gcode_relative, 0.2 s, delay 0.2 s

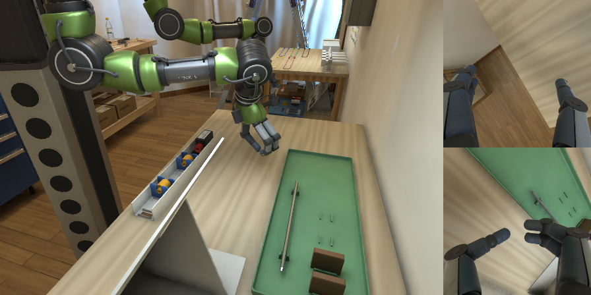R 468 -219 95, 30 -19 -93, 41 -86 31, 20, tips 0 -19 129, 12 18 131, -12 18 131. L 563 232 104, 29 -9 -95, -84 -49 -21, 126, tips 0 75 145, 12 -74 147, -12 -74 147. Base. Camera 324 -798 454, 6 86 -50, 100 -8 -2

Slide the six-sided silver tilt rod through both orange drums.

T1 G91 G1 X20.1 Y-11.3 Z-1.7 A-0.7 B2.4 C7.9 S18.7
T1 M100 (thumb) 0.0 -1.0 -0.3
